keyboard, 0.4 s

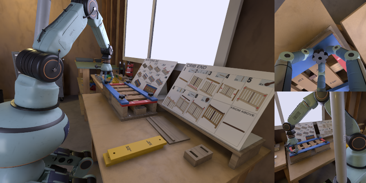R -243 231 1018, 0 100 0, 66 0 75, 36, tips 0 -27 146, 25 9 146, -19 15 145. Base. Camera 340, 2 28 96, 100 -8 0

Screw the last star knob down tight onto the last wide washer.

> r18
